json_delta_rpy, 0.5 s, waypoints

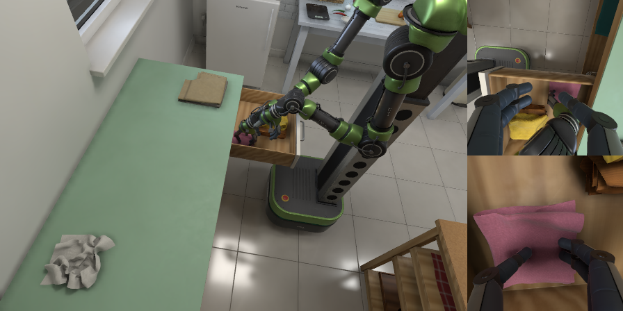R 473 46 18, -2 0 -100, -100 1 2, 41, tips 0 -29 145, 12 29 147, -12 28 147. L 395 159 234, 0 0 -100, 100 -1 0, 41, tips 0 30 146, 12 -28 146, -12 -28 147. Base. Camera 522 981 1190, 0 -58 -82, -99 -13 9

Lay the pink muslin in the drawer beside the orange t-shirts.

{"right": {"position": {"x": -2.1, "y": -4.1, "z": 44.0}, "rotation": {"roll": -0.1, "pitch": -0.3, "yaw": 0.0}, "thumb": {"thumb_x": 0.0, "thumb_y": -0.1, "thumb_z": 0.0}, "index": {"index_x": 0.0, "index_y": -1.5, "index_z": -0.1}, "middle": {"middle_x": 0.0, "middle_y": -0.4, "middle_z": 0.0}}, "left": {"position": {"x": 0.8, "y": 0.1, "z": -0.3}, "thumb": {"thumb_x": 0.0, "thumb_y": -0.1, "thumb_z": 0.0}, "index": {"index_x": 0.0, "index_y": -0.1, "index_z": -0.1}, "middle": {"middle_x": 0.0, "middle_y": -0.1, "middle_z": 0.1}}}
